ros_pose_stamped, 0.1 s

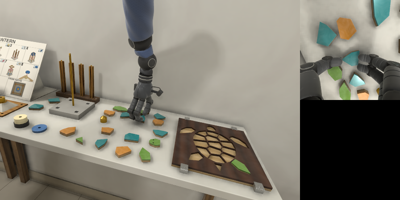R 617 -781 14, 0 0 -100, -84 55 0, 39, tips 0 -31 159, 15 30 160, -15 30 160. Base. Camera -91 -711 409, 91 -13 -39, -9 -99 11
pose: {position: {x: 0.6166, y: -0.7806, z: 0.0137}, orientation: {x: -0.476, y: 0.879, z: -0.002, w: 0.001}}
gripper: {position: 0.0389}
thumb: {thumb_x: 0.0000, thumb_y: -0.0313, thumb_z: 0.1589}
index: {index_x: 0.0152, index_y: 0.0299, index_z: 0.1603}
middle: {middle_x: -0.0152, middle_y: 0.0302, middle_z: 0.1603}
base: {forward: 0.0000, left: 0.0000, turn_left: 0.000}

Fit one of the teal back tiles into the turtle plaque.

pose: {position: {x: 0.6166, y: -0.7818, z: 0.0231}, orientation: {x: -0.476, y: 0.879, z: -0.002, w: 0.001}}
gripper: {position: 0.0241}
thumb: {thumb_x: 0.0000, thumb_y: -0.0276, thumb_z: 0.1572}
index: {index_x: 0.0152, index_y: 0.0276, index_z: 0.1592}
middle: {middle_x: -0.0152, middle_y: 0.0270, middle_z: 0.1601}
base: {forward: 0.0000, left: 0.0001, turn_left: 0.000}
